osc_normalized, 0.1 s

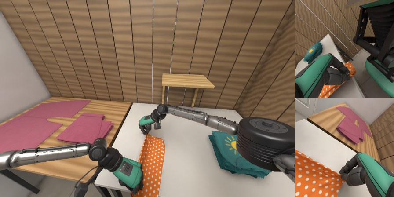R 533 97 867, 0 0 -100, 13 99 0, 0, tips 12 41 124, 22 49 125, 4 52 126, -13 47 121, -28 49 109. L 262 97 868, -1 -6 -100, 15 99 -6, 0, tips 16 -39 126, 23 -53 127, 7 -51 127, -13 -47 122, -28 -49 109. Base. Camera 126 14 1369, 84 13 -52, 15 -99 -1

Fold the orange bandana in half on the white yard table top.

[0.001, -0.015, 0.056, 0.000, 0.000, 0.000, 1.00, 0.000, 0.000, 0.000, 0.000, 0.000, 0.000, 0.000, 0.000, 0.000, 0.000, 0.000, 0.000, 0.000, 0.000, 0.000, 0.001, -0.015, 0.055, 0.042, -0.005, -0.030, 1.00, 0.000, 0.000, 0.000, 0.000, 0.000, 0.000, 0.000, 0.000, 0.000, 0.000, 0.000, 0.000, 0.000, 0.000, 0.000, 0.000, 0.000, 0.000]
